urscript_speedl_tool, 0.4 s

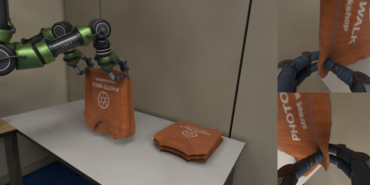R -68 138 897, 48 59 65, 35 -81 47, 3, tips 0 -8 141, 12 12 145, -12 12 145. L -257 139 1039, 49 59 64, -35 81 -47, 2, tips 0 8 141, 12 -11 145, -12 -11 145. Base. Camera 510, 1 24 97, 100 -4 0

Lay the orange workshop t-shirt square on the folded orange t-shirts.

speedl(in_tool([-0.006, -0.002, 0.001, 0.00, 0.00, 0.00]), a=5) # right
rq_move(255) # right
set_thumb([0.000, 0.000, 0.000]) # right
set_index([0.000, 0.000, 0.000]) # right
set_middle([0.000, 0.000, 0.000]) # right
speedl(in_tool([0.006, 0.001, 0.000, 0.00, 0.00, 0.00]), a=5) # left
rq_move(255) # left
set_thumb([0.000, 0.000, 0.000]) # left
set_index([0.000, 0.000, 0.000]) # left
set_middle([0.000, 0.000, 0.000]) # left
set_base([0.043, -0.201, 0.004])
